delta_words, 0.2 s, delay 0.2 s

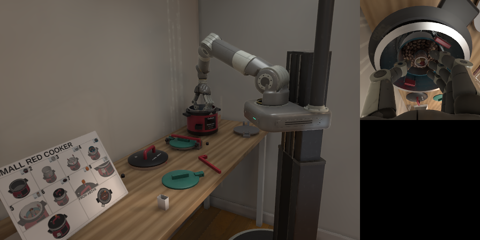R 128 444 1762, -7 98 -18, 80 -5 -59, 42, tips 0 -33 176, 30 31 178, 0 32 178, -30 31 178. Base. Camera 607, -1 28 96, 100 5 0

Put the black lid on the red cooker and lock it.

R left 19 up 62 near 34 tipaway 1 ccw 1 tipright 1 close 5t500503499i500499500m500499500r500499500 B500500500
